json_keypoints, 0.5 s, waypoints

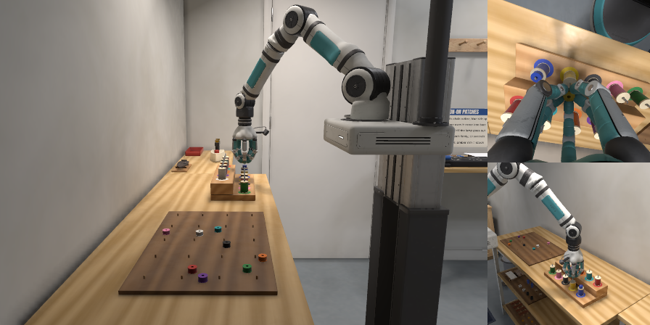R 436 -415 119, 0 1 -100, 61 79 0, 15, tips 0 -15 146, 15 -5 147, 9 13 147, -9 13 146, -15 -5 147. Base. Camera 455 1190 396, -1 -98 -18, -100 1 1
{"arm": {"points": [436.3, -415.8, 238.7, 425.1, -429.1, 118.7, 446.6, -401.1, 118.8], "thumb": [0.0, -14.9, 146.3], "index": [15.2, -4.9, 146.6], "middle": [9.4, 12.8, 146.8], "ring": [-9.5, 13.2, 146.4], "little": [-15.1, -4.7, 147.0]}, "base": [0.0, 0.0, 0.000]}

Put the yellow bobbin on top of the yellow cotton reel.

{"arm": {"points": [436.2, -413.9, 229.4, 429.6, -422.1, 109.4, 442.3, -405.7, 109.4], "thumb": [0.0, -8.2, 142.4], "index": [5.6, -1.8, 141.3], "middle": [3.5, 4.7, 141.7], "ring": [-2.9, 6.9, 142.2], "little": [-4.3, -2.5, 141.8]}, "base": [0.0, 0.2, 0.000]}
